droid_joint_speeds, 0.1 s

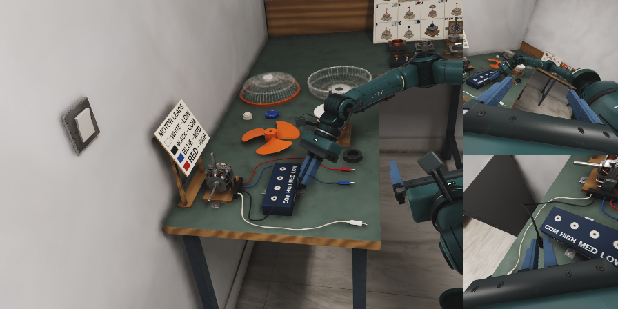R joints 64 60 -69 98 -98 49 4, 567 -238 92, 50 43 -75, 54 -83 -12, 11. L joints 37 32 -7 122 -64 74 -14, 358 81 347, -6 -99 -8, -97 4 23, 110. Torso joints 325. Base. Camera 567 686 781, 16 -83 -53, -98 -9 -16

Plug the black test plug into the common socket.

[-0.25, -0.08, 0.12, -0.28, 0.37, -0.62, -1.02, 1.00, 0.00, 0.00, 0.00, -0.01, 0.00, 0.00, -0.01, 0.00, 0.000, 0.000, 0.000, 0.00]
